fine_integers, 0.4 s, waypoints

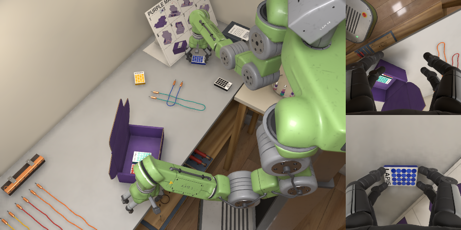R 313 -609 805, -2 -2 -100, 100 -1 -2, 66, tips 19 -43 146, 18 38 146, -18 37 147, -18 -44 146. L 455 224 934, 17 -4 -98, 82 56 12, 80, tips 18 48 146, 18 -48 146, -18 -48 146, -18 48 147. Base. Camera 296 644 2043, 7 -58 -81, -99 -11 0
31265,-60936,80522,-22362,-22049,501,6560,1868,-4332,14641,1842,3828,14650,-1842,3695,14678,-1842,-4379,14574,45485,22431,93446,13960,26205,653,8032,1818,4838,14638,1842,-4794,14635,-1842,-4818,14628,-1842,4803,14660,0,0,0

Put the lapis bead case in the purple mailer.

31491,-60704,79529,-22400,-22146,67,4827,1869,-3496,14617,1842,2893,14585,-1842,2749,14579,-1842,-3297,14572,45614,22327,93431,13972,26226,660,8079,1820,4861,14638,1842,-4830,14634,-1842,-4855,14626,-1842,4839,14659,15,-4,3
